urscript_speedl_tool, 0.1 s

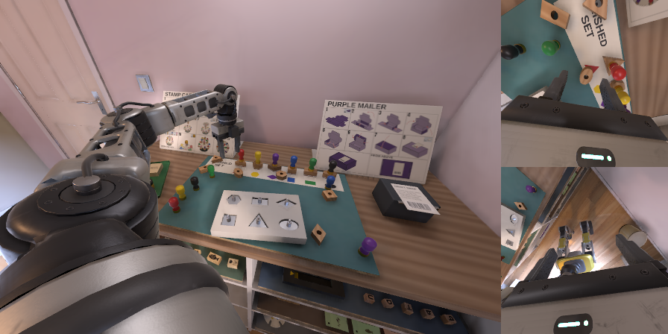R 303 45 -42, 0 100 0, 64 0 -76, 110. L -80 327 571, 0 100 -1, 76 0 65, 61. Base. Head 50 35. Camera 439, 0 57 82, 100 0 0

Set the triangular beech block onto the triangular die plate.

speedl(in_tool([0.000, 0.000, 0.000, 0.00, 0.00, 0.00]), a=5) # right
rq_move(0) # right
speedl(in_tool([0.286, 0.022, 0.009, 0.05, 0.07, -0.82]), a=5) # left
rq_move(115) # left
set_base([0.000, 0.000, 0.00])
set_head([0.00, 0.00])
